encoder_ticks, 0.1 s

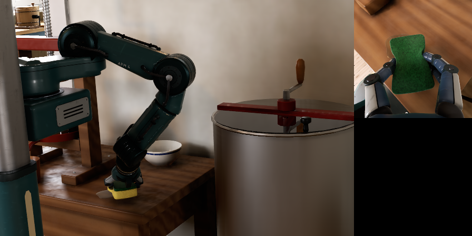R joints 27 46 101 120 105 43 -149, 335 -39 43, 53 52 -67, 70 -71 0, 43, tips 0 -33 122, 10 23 123, -10 25 123. Torso joints 708. Camera -934 -996 626, 83 50 -24, 51 -86 -5
2352,2575,3201,3414,3247,2539,353,43,0,-33,122,10,23,123,-10,25,123,708

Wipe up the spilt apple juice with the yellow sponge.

2350,2575,3204,3410,3248,2540,355,30,0,-30,122,10,21,123,-10,22,123,708
